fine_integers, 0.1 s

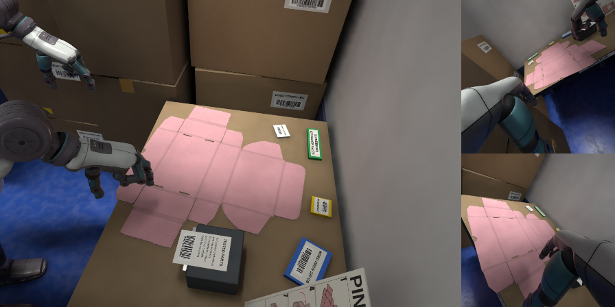R 665 -113 853, 3 -3 -100, 99 14 3, 65, tips 22 -3 153, 22 111 155, 8 55 93. L 494 271 885, 4 4 -100, -98 19 -3, 65, tips 22 3 153, 22 -111 155, 8 -54 93. Base. Camera 808 -544 1415, 16 66 -74, 98 -18 5
66467,-11323,85338,20323,23352,-24,6543,2171,-279,15321,2182,11148,15479,844,5460,9302,49412,27117,88451,-19681,23723,95,6509,2166,276,15322,2165,-11117,15454,818,-5428,9272,0,0,0

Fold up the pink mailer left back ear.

70964,-13171,85141,18995,24061,148,5191,2171,721,15321,2182,10148,14979,843,5460,9290,55078,24948,87356,-18002,24605,-165,5117,2166,-724,15322,2165,-10017,14854,816,-5428,9261,0,7,-2
